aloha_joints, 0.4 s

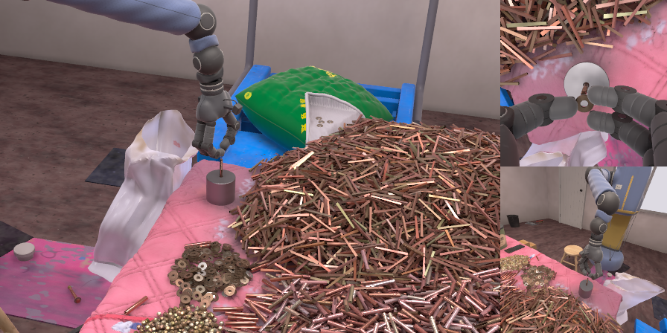R joints 84 -7 -120 38 -60 15 -104, 1005 99 147, 12 5 -99, -40 -91 -9, 9, tips 0 -18 158, 15 13 160, -15 15 160. Torso joints 514. Camera 1451 -1501 1023, -19 85 -48, 97 24 4
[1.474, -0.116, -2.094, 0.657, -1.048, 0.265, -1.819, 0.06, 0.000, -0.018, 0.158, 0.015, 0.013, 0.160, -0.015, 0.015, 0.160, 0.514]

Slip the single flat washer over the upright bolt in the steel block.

[1.442, -0.147, -2.119, 0.583, -1.032, 0.287, -1.841, 0.00, 0.000, -0.015, 0.157, 0.015, 0.010, 0.159, -0.015, 0.013, 0.159, 0.514]
